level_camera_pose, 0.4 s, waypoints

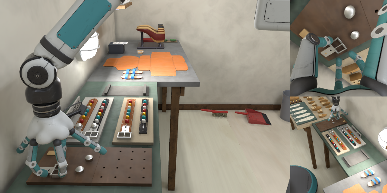R -230 407 507, 0 100 0, -3 0 -100, 56, tips 0 -36 147, 113 -37 129, 21 29 147, -21 29 147, -112 -36 130. Base. Camera 437, 0 40 92, 100 1 0
R443602377500600500497500400056t500500500i500500500m500500500r500500500l500500500 B500500500

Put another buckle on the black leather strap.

R443604377499600500497500400057l499500500
